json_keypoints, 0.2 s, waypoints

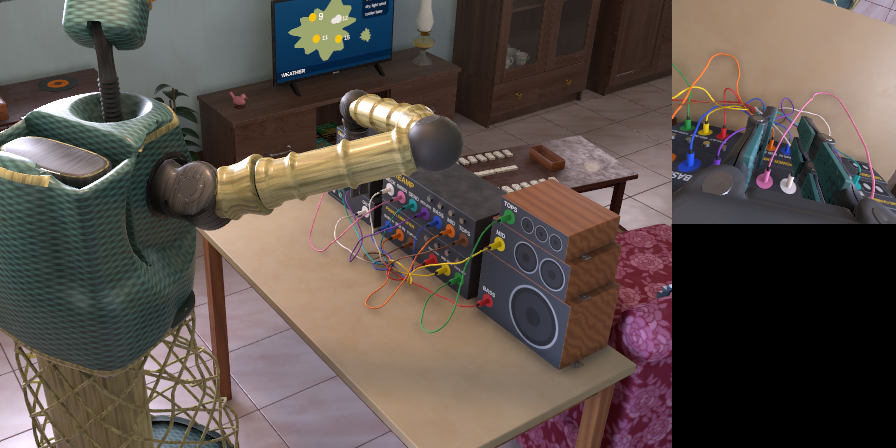R 577 -326 255, 0 0 -100, 47 88 -1, 30. Base. Camera -1189 -1285 1350, 74 43 -52, 50 -86 1
{"arm": {"points": [577.0, -325.3, 375.1, 564.8, -347.9, 255.3, 588.4, -303.8, 255.0]}, "base": [0.0, 0.0, 0.000]}

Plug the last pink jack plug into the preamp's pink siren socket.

{"arm": {"points": [528.8, -301.4, 381.5, 515.6, -323.9, 261.7, 539.1, -279.8, 261.2]}, "base": [-0.1, 0.0, 0.000]}
